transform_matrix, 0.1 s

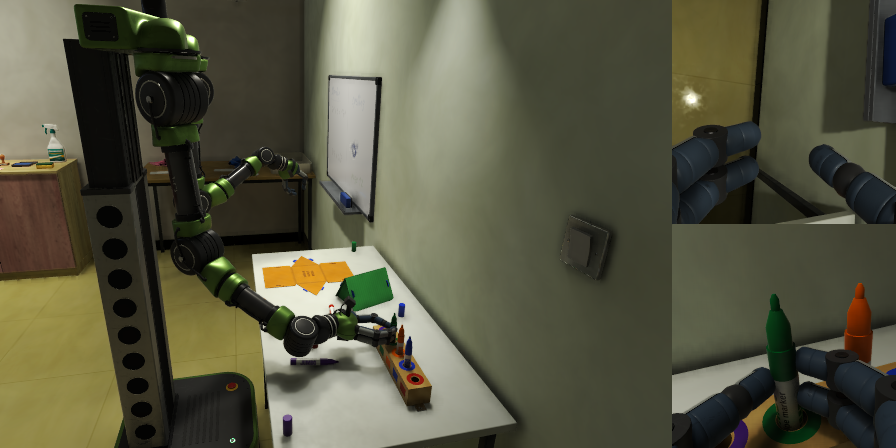R 577 -423 841, 96 -26 -9, -26 -96 -2, 10, tips 0 -13 145, 12 14 146, -12 14 146. L 478 470 980, 41 35 -84, 90 -2 43, 29, tips 0 24 145, 12 -22 146, -12 -22 146. Base. Camera 209 -1281 1458, 23 91 -34, 97 -24 3
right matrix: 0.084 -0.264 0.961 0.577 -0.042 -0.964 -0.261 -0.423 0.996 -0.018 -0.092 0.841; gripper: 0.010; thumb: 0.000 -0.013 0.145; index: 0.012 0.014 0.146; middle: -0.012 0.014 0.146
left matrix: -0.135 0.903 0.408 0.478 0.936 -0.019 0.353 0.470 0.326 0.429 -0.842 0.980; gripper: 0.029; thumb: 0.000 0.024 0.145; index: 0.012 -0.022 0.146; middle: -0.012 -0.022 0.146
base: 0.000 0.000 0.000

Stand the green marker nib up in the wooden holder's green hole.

right matrix: 0.086 -0.264 0.961 0.577 -0.042 -0.964 -0.261 -0.423 0.995 -0.018 -0.094 0.838; gripper: 0.000; thumb: 0.000 0.002 0.138; index: 0.012 -0.001 0.140; middle: -0.012 0.000 0.139
left matrix: -0.135 0.903 0.407 0.478 0.936 -0.019 0.352 0.471 0.326 0.429 -0.843 0.980; thumb: 0.000 0.024 0.146; index: 0.012 -0.023 0.147; middle: -0.012 -0.023 0.147
